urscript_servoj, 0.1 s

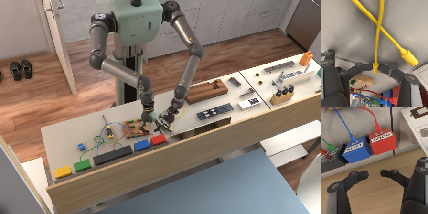R joints 95 23 -98 67 -69 -9 58, 745 -163 202, 39 1 -92, 23 97 11, 25, tips 0 -22 129, 23 100 132, 0 20 131, -23 101 130. L joints 80 9 -110 60 -48 16 -21, 608 -28 4, -2 -38 -92, 97 21 -11, 9, tips 0 16 128, 23 -93 137, 0 -10 130, -23 -89 140. Torso joints 848. Base. Camera 1567 -581 1558, -56 31 -77, 40 91 7
servoj([1.6579, 0.4042, -1.7062, 1.1670, -1.2113, -0.1577, 1.0066]) # right
rq_move(205) # right
set_thumb([0.000, -0.022, 0.129]) # right
set_index([0.023, 0.100, 0.132]) # right
set_middle([0.000, 0.020, 0.131]) # right
set_ring([-0.023, 0.101, 0.130]) # right
servoj([1.3881, 0.1602, -1.9214, 1.0437, -0.8449, 0.2743, -0.3706]) # left
rq_move(238) # left
set_thumb([0.000, 0.016, 0.128]) # left
set_index([0.023, -0.093, 0.137]) # left
set_middle([0.000, -0.010, 0.130]) # left
set_ring([-0.023, -0.089, 0.140]) # left
set_torso([0.848])
set_base([0.000, 0.000, 0.0000])

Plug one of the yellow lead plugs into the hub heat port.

servoj([1.6632, 0.4132, -1.6944, 1.2185, -1.2319, -0.1740, 1.0455]) # right
set_index([0.023, 0.104, 0.128]) # right
set_middle([0.000, 0.021, 0.131]) # right
set_ring([-0.023, 0.103, 0.130]) # right
servoj([1.4087, 0.2049, -1.9025, 1.1224, -0.8538, 0.2457, -0.3534]) # left
rq_move(255) # left
set_thumb([0.000, 0.000, 0.118]) # left
set_index([0.023, -0.087, 0.140]) # left
set_middle([0.000, 0.014, 0.112]) # left
set_ring([-0.023, -0.089, 0.139]) # left
set_base([0.000, 0.000, 0.0002])
